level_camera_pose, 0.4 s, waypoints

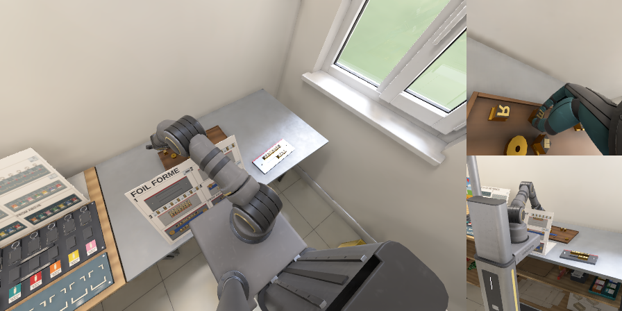R -313 737 528, 0 100 1, 7 -1 100, 6, tips 13 25 104, 13 51 105, 6 36 59. Base. Head -34 58. Camera 767, 0 84 54, 100 0 0
R422684382500600501507499600006t500500500i500500500m500500500 B500500500 E500500

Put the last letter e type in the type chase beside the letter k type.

R427667383500600501504499600000t501508499i501494498m500500498
